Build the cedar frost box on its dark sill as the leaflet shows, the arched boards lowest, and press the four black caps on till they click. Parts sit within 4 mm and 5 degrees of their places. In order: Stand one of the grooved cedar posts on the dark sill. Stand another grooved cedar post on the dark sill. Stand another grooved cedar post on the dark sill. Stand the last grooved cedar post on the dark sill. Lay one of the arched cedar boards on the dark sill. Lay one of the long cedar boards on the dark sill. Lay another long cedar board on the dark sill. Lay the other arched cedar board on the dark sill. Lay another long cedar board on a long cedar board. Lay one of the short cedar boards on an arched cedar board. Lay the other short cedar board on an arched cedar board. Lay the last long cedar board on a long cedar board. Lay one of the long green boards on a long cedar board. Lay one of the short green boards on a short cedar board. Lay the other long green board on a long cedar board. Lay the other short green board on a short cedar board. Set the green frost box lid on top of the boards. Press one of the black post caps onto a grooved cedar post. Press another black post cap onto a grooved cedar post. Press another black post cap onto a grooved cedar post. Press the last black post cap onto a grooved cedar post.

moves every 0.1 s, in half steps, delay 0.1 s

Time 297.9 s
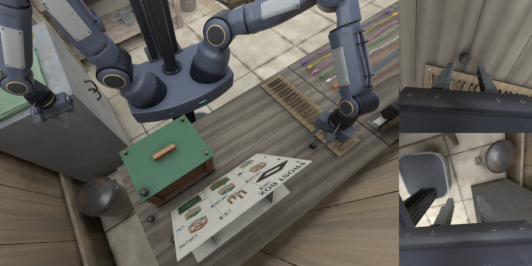C562 R364647344501600499408500460044e409528366 L601678331499600500431500573044e581574392

R497500503501500501500
hold
hold
hold
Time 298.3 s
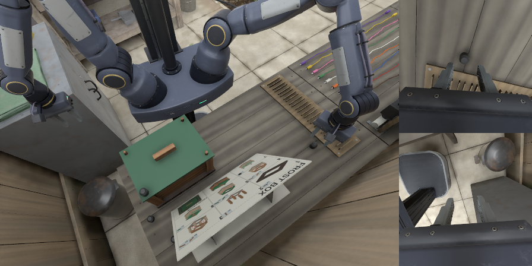C562 R364647344500600500408500461044e408528365 L601678331499600500431500573044e581574392

hold
hold
R497502500
hold
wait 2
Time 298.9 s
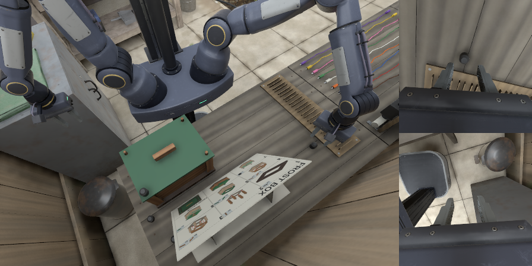C562 R364647344500600500408500461044e408528365 L601678331499600500431500573044e581574392

L500514500
L501534499
L501554499
L501560499
L500552500499502499500
